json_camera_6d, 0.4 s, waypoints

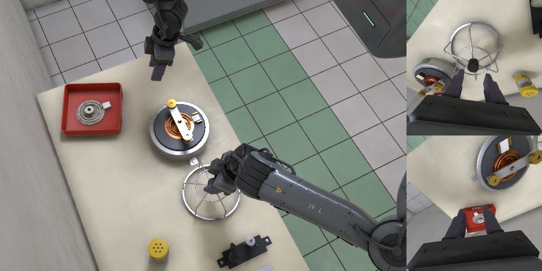R -134 -184 1230, -27 52 81, 16 85 -50, 40. L 27 118 1150, -36 28 89, -33 85 -40, 46. Base. Camera 1219, 4 -42 -91
{"right": {"position": [-0.134, -0.184, 1.230], "rotation": [0.950, 0.005, 0.314, 0.160, 0.852, -0.498], "gripper": 0.040}, "left": {"position": [0.027, 0.118, 1.150], "rotation": [0.872, 0.442, 0.210, -0.335, 0.851, -0.404], "gripper": 0.046}, "base": [0.000, 0.000, 0.000]}

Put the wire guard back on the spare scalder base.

{"right": {"position": [-0.161, -0.234, 1.245], "rotation": [0.931, 0.043, 0.363, 0.165, 0.838, -0.520], "gripper": 0.040}, "left": {"position": [0.028, 0.118, 1.150], "rotation": [0.871, 0.444, 0.209, -0.336, 0.851, -0.404], "gripper": 0.046}, "base": [0.000, 0.000, 0.000]}
